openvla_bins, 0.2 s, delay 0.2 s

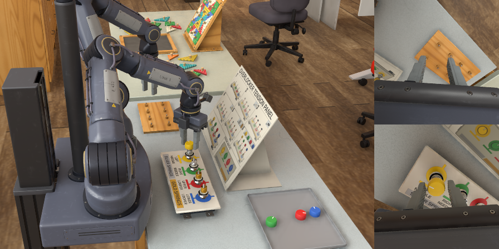R 10 64 1707, -1 87 49, 79 31 -53, 41. L -141 -132 1870, -2 87 49, -74 -34 58, 39. Base. Camera 1839, 1 -87 -49

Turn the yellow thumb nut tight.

128 128 128 128 110 118 106 128 128 128 128 128 128 91 128 128 128
